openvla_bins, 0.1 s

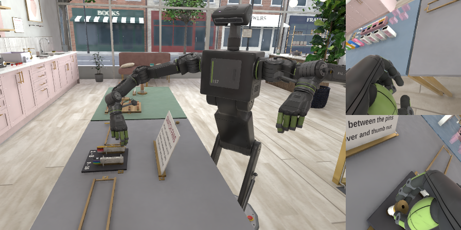R -245 132 1148, -2 95 32, 40 30 -86, 16, tips 15 33 123, 24 62 125, 6 65 125, -10 40 62, -21 39 56. L 365 59 767, -2 95 31, 74 -19 65, 8, tips 17 -30 107, 18 -64 108, 7 -43 74, -10 -40 66, -22 -39 60. Base. Camera 561, 2 -95 -32

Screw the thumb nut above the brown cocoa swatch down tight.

128 128 128 128 150 137 2 128 126 128 128 128 128 128 128 128 128 128 127 129 128 127 128 128 128 128 128 128 22 128 128 128 128 128 128 128 128 128 128 128 128 128 128 128 128 128 128
